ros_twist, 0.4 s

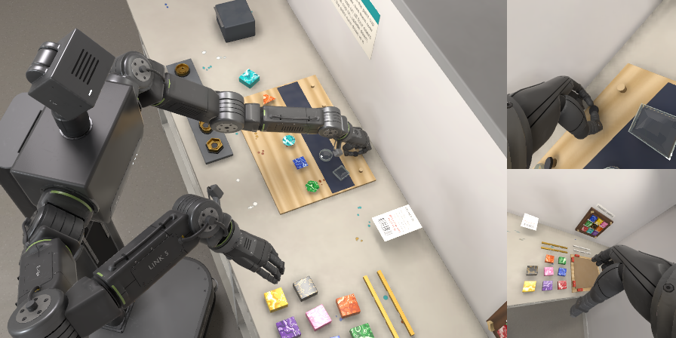R 474 -165 449, 0 0 -100, 100 0 0, 81, tips 13 -10 103, 18 89 104, 3 90 105, -11 90 102, -24 88 86. L 640 426 11, 0 0 -100, -91 -42 0, 6, tips 15 -25 91, 15 -50 92, 6 -37 56, -8 -35 50, -18 -34 46. Base. Camera 598 -602 1531, -14 51 -85, 97 24 -2

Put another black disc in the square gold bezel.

right_twist: {linear: {x: 0.001, y: 0.000, z: 0.000}, angular: {x: 0.00, y: 0.00, z: 0.00}}
right_gripper: {position: 0.081}
right_thumb: {thumb_x: 0.000, thumb_y: 0.000, thumb_z: 0.000}
right_index: {index_x: 0.000, index_y: 0.000, index_z: 0.000}
right_middle: {middle_x: 0.000, middle_y: 0.000, middle_z: 0.000}
right_ring: {ring_x: 0.000, ring_y: 0.000, ring_z: 0.000}
right_little: {little_x: 0.000, little_y: 0.000, little_z: 0.000}
left_twist: {linear: {x: -0.100, y: 0.011, z: 0.083}, angular: {x: 0.00, y: 0.00, z: 0.06}}
left_gripper: {position: 0.000}
left_thumb: {thumb_x: 0.000, thumb_y: 0.000, thumb_z: 0.000}
left_index: {index_x: 0.000, index_y: 0.000, index_z: 0.000}
left_middle: {middle_x: 0.000, middle_y: 0.000, middle_z: 0.000}
left_ring: {ring_x: 0.000, ring_y: 0.000, ring_z: 0.000}
left_little: {little_x: 0.000, little_y: 0.000, little_z: 0.000}
cmd_vel: {linear: {x: 0.000, y: 0.000}, angular: {z: 0.000}}
